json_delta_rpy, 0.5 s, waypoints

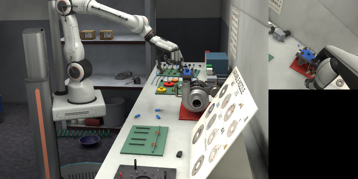R 524 -227 1031, 10 -6 -99, 91 -39 12, 52, tips 22 16 177, 18 115 178, 9 62 105, -14 57 94, -30 55 84. Base. Camera 31 -1835 1450, 17 94 -30, 98 -19 -3

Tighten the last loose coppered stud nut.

{"arm": {"position": {"x": 17.7, "y": -3.4, "z": -2.0}, "rotation": {"roll": 0.9, "pitch": 0.5, "yaw": 1.8}, "thumb": {"thumb_x": 0.1, "thumb_y": 0.2, "thumb_z": 0.0}, "index": {"index_x": 8.1, "index_y": 1.7, "index_z": 0.8}, "middle": {"middle_x": 0.0, "middle_y": 0.0, "middle_z": 0.1}, "ring": {"ring_x": -0.1, "ring_y": -0.1, "ring_z": -0.7}, "little": {"little_x": 0.2, "little_y": 0.1, "little_z": -0.3}}, "base": {"forward": -0.1, "left": 0.2, "turn_left": 0.1}}
